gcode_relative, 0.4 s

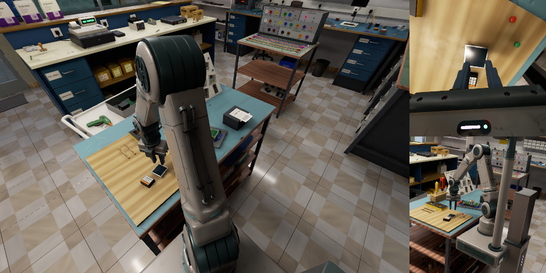R 458 -85 91, 0 -1 -100, -85 -53 1, 27. Base. Camera -18 93 704, 51 -49 -70, -69 -72 0

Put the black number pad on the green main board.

G91 G1 X-5.5 Y55.2 Z-19.0 A0.0 B-0.4 C-13.1 S27.5
